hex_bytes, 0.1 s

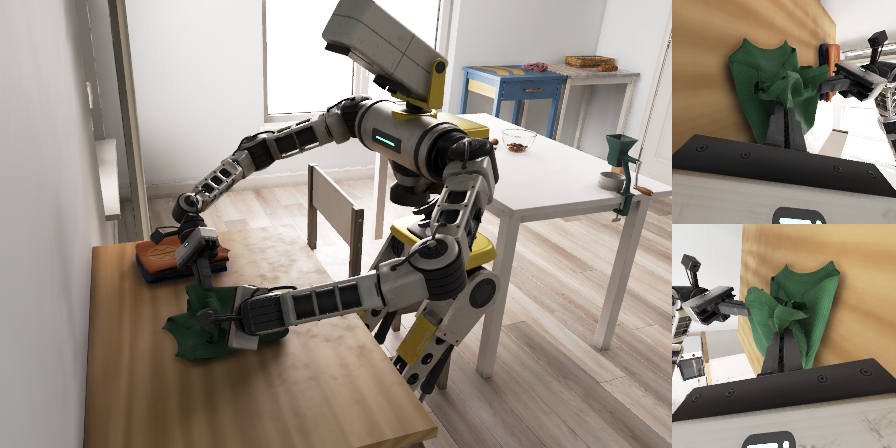R -265 640 1083, 33 55 -76, -60 75 28, 4. L -192 641 950, -47 56 69, 8 -75 66, 3. Base. Camera 710, 1 41 91, 100 -3 0

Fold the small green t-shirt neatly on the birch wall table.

82383682A801816897FE68227BB82480281176BFBC800800800
